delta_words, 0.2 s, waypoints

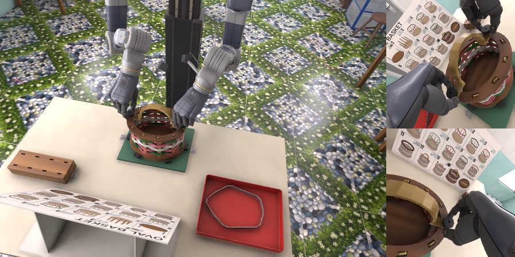R -166 662 599, 1 100 0, -41 1 -91, 9, tips 14 30 124, 15 64 125, 7 44 68, -10 40 61, -21 40 55. L 16 662 565, 0 100 1, 69 0 72, 8, tips 16 -32 124, 15 -67 125, 7 -44 65, -10 -40 59, -21 -40 53. Base. Camera 813, 6 77 63, 100 -7 0

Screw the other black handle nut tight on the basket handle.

R near 1 cw 19 tipleft 1 close 9t503512496i502488497m500500498r500500498l500500498 L left 1 cw 20 close 8t501487496i502512497m500499498r500499499l500499499 B500500500
